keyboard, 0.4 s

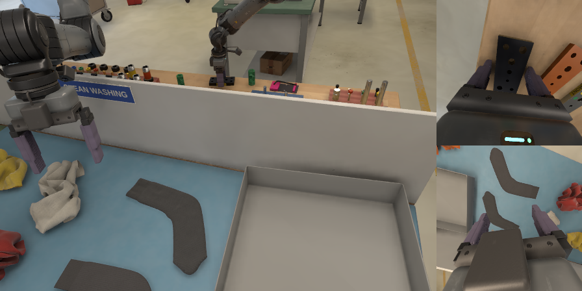R -300 343 376, 4 97 -24, -99 0 -16, 94. L -49 712 1269, 0 100 0, -13 0 -99, 72. Base. Camera 727, -6 66 75, 100 9 0

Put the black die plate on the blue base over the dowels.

L> f1 x40
